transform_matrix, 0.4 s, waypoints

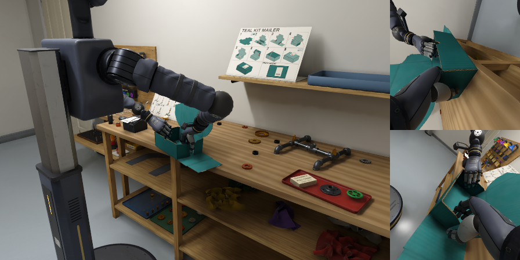R 472 -103 827, 1 5 -100, 18 98 5, 38, tips 15 20 124, 21 73 125, 4 73 125, -12 74 122, -27 76 109. L 537 132 819, 63 -11 -77, 18 98 1, 4, tips 15 -51 123, 21 -69 124, 4 -70 124, -12 -70 121, -28 -72 109. Base. Camera -461 -1004 1381, 70 64 -33, 67 -74 -1
right matrix: -0.983 0.181 0.014 0.472 0.181 0.982 0.052 -0.103 -0.004 0.054 -0.999 0.827; gripper: 0.038; thumb: 0.015 0.020 0.124; index: 0.021 0.073 0.125; middle: 0.004 0.073 0.125; ring: -0.012 0.074 0.122; little: -0.027 0.076 0.109
left matrix: -0.759 0.181 0.625 0.537 0.144 0.984 -0.109 0.132 -0.635 0.008 -0.773 0.819; gripper: 0.004; thumb: 0.015 -0.051 0.123; index: 0.021 -0.069 0.124; middle: 0.004 -0.070 0.124; ring: -0.012 -0.070 0.121; little: -0.028 -0.072 0.109
base: 0.000 0.000 0.000

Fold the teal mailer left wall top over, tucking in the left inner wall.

right matrix: -0.972 0.173 0.158 0.486 0.179 0.983 0.027 -0.107 -0.151 0.055 -0.987 0.824; index: 0.021 0.074 0.126
left matrix: -0.756 0.182 0.628 0.535 0.142 0.983 -0.115 0.131 -0.639 0.002 -0.769 0.818; gripper: 0.000; thumb: 0.019 -0.080 0.106; index: 0.021 -0.057 0.121; middle: 0.005 -0.063 0.122; ring: -0.013 -0.065 0.120; little: -0.028 -0.073 0.109
